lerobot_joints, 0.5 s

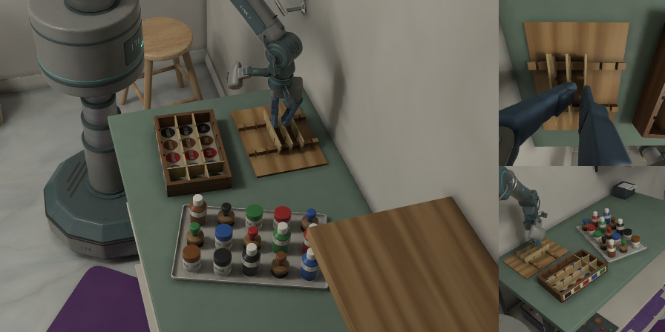R joints 20 62 67 0 51 -124, 685 -237 84, 0 0 -100, -97 -26 0, 11. Torso joints 277. Base. Camera 953 -1712 1432, -16 68 -72, 96 26 4
{"j1.pos": 19.8, "j2.pos": 61.9, "j3.pos": 67.0, "j4.pos": -0.4, "j5.pos": 51.0, "j6.pos": -124.5, "grip.pos": 12, "t1.pos": 277.0, "forward.pos": 0.0, "left.pos": 0.0, "turn_left.pos": 0.0}

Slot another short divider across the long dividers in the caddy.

{"j1.pos": 15.9, "j2.pos": 66.2, "j3.pos": 58.9, "j4.pos": 0.0, "j5.pos": 54.7, "j6.pos": -136.5, "grip.pos": 12, "t1.pos": 277.0, "forward.pos": 0.1, "left.pos": 0.1, "turn_left.pos": 0.0}
